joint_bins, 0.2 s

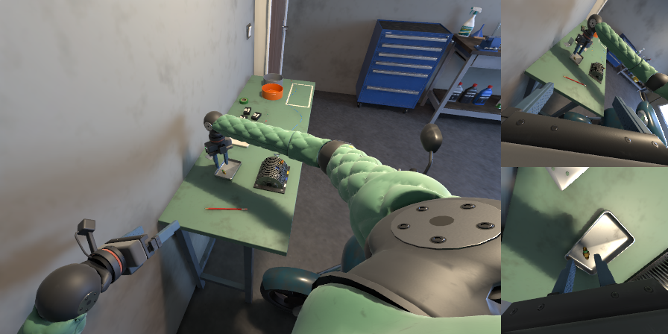R joints 48 42 -54 75 64 -93 -153, 847 -417 60, -14 1 -99, -7 -100 -1, 36. L joints 11 28 -40 140 31 -61 -148, 524 -51 281, 48 -76 -43, -64 -64 42, 110. Torso joints 885. Camera 130 -51 798, 58 -43 -69, -59 -81 0

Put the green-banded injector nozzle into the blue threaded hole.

129 127 127 126 127 126 127 83 128 128 128 128 128 128 128 255 128
